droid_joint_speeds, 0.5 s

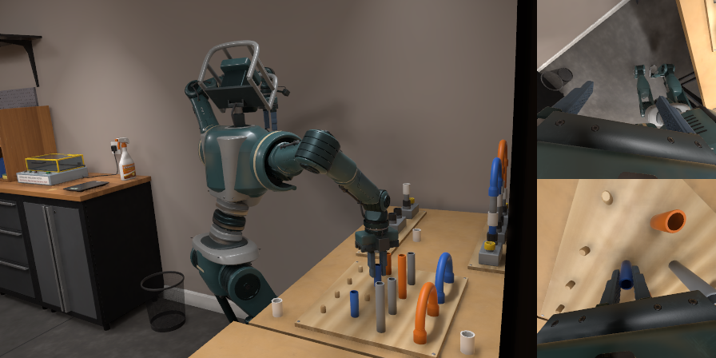R joints 51 114 -87 132 -101 56 -52, 199 -452 44, -1 -1 -100, 96 -28 -1, 20. L joints 0 132 34 114 142 -96 25, 302 269 412, 0 -1 -100, -27 -96 1, 110. Torso joints 394. Base. Camera -625 -1344 585, 48 85 -21, 86 -50 -8

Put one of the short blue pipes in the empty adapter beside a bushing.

[0.15, 0.09, 0.30, 0.11, 0.28, 0.35, -0.05, 1.00, 0.00, 0.00, 0.00, 0.00, 0.00, 0.00, 0.00, 0.00, 0.001, 0.000, 0.000, 0.000]
